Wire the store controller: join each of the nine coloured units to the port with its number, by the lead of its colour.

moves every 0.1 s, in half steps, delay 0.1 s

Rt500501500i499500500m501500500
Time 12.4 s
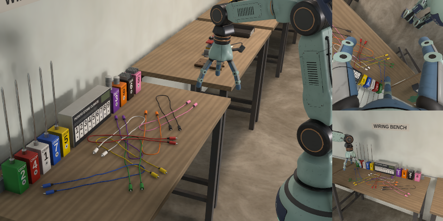C526 R552663643500600500492500400142t500418647i571541647m429541647e608582578

R497504506t500512500i490494500m510494500
R494512517
R494512517t500511499i491495499m509495499
R497506508t500507499i491495499m509495499
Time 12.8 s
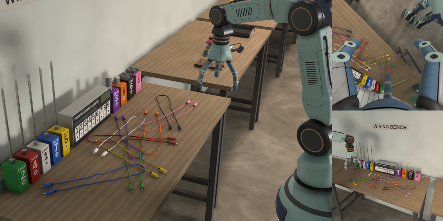C526 R551664645500600500492500400126t500429647i561535647m439535647e607582579

Rt500506500i490495500m510495500
Rt500505500i490494500m510494500
Rt500506500i489494500m511494500
Rt500507500i490494500m510494500
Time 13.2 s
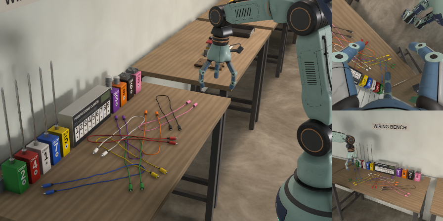C526 R551664645500600500492500400105t500437647i551529647m449529647e606583580

Rt500508500i490494500m510494500 B503498498
Rt500508500i490494500m510494500 B510493493
Rt500508500i490494500m510494500 B520487488
Rt500509500i490494500m510494500 B529481482
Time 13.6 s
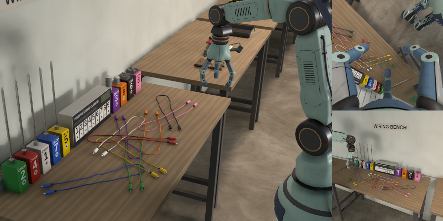C526 R550664648500600500491500400080t500446646i539523647m461523647e605583582

Rt500510500i490494500m510494500 B536476477
Rt500512500i490494500m510494500 B542471472
Rt500512500i489494500m511494500 B547468469
Rt500512500i491495500m506496500 B550465467
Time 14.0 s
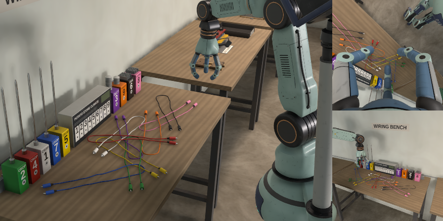C526 R540664666500600500483500401054t500459647i527516647m473516647e591582594

Rt500512500i495497500m505497500 B553463466
Rt500512500i497498500m503498500 B553464466
R500500502t500504498i493496497m508496497 B551465467
Rt500501500i499499500m501499500 B548467468
